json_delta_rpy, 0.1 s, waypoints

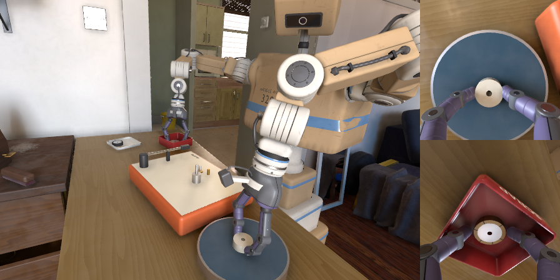R 345 -351 20, 15 15 -98, -68 73 0, 48, tips 0 -33 146, 0 31 147. L 520 268 38, 20 -6 -98, -29 -96 0, 29, tips 0 22 145, 0 -24 146. Base. Camera 794 511 356, -57 -76 -32, -81 58 5

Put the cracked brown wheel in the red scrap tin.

{"right": {"position": {"x": 0.2, "y": -0.1, "z": 1.4}, "rotation": {"roll": 0.0, "pitch": -0.1, "yaw": 0.7}, "grip": 0.46, "thumb": {"thumb_x": 0.0, "thumb_y": -2.5, "thumb_z": -1.0}, "index": {"index_x": 0.0, "index_y": 7.6, "index_z": -0.1}}, "left": {"position": {"x": 0.1, "y": -0.2, "z": -0.4}, "grip": 0.11, "thumb": {"thumb_x": 0.0, "thumb_y": -13.9, "thumb_z": -5.0}, "index": {"index_x": 0.0, "index_y": 21.0, "index_z": -8.0}}, "base": {"forward": 0.3, "left": 0.2, "turn_left": 0.0}}
